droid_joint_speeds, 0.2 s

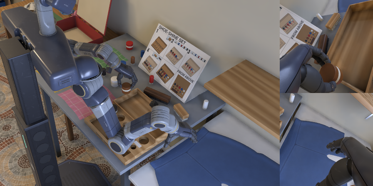R joints 66 37 1 105 33 -116 -35, 329 -521 223, 0 0 -100, 98 -17 0, 96, tips 15 -12 123, 21 106 124, 4 106 125, -13 107 122, -28 104 102. L joints 29 44 -85 114 25 -81 37, 400 -20 127, 0 0 -100, -82 57 0, 41, tips 15 -17 124, 24 -72 126, 7 -73 125, -10 -43 56, -22 -42 51. Torso joints 664. Base. Camera -339 -1125 1290, 44 59 -67, 82 -57 4

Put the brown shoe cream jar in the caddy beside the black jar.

[0.00, 0.01, 0.00, 0.00, 0.00, 0.00, 0.00, 0.00, 0.000, 0.000, 0.000, 0.000, 0.000, 0.000, 0.000, 0.000, 0.000, 0.000, 0.000, 0.000, 0.000, 0.000, 0.000, -0.42, 0.00, -0.06, 0.08, 0.00, -0.03, 0.06, 0.73, 0.000, 0.000, 0.000, 0.000, 0.000, 0.000, 0.000, 0.000, 0.000, 0.000, 0.000, 0.000, 0.000, 0.000, 0.000, -0.002, 0.000, 0.000, 0.00]
